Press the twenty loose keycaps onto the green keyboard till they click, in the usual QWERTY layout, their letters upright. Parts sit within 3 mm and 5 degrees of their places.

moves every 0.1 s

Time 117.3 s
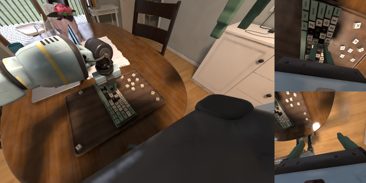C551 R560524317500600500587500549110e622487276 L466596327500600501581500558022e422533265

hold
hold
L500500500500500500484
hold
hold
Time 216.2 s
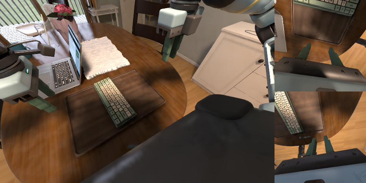C551 R527546321500600500581500559026e598520322 L428564287500600501554500416060e390499225

L471472453e466523455
L471471452499501500500e472521454
L471471452499501500500e478517453
L472472454499502500500
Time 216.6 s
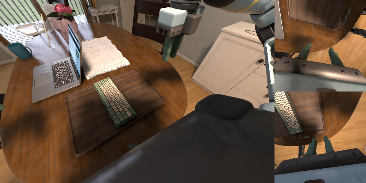C551 R527546321500600500581500559026e599520322 L418553269500600501553501415060e378507205

R500500500 L477478462
L484484473
L491491486
hold
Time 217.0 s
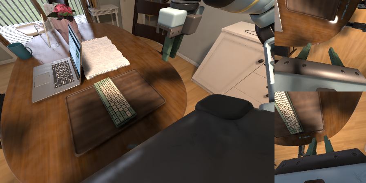C551 R527546321500600500581500559026e599520322 L411546257500600500551500414060e375510192

hold
hold
hold
hold
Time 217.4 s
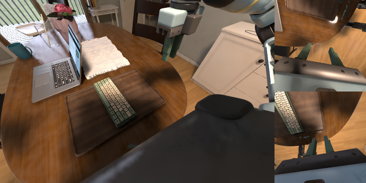C551 R527546321500600500581500559026e598520322 L411546257500600500552500414060e375509193

hold
hold
hold
hold
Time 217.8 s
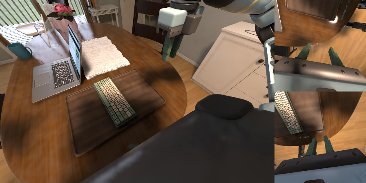C551 R527546321500600500581500559026e598520322 L411546257500600500552500414060e375509193

done
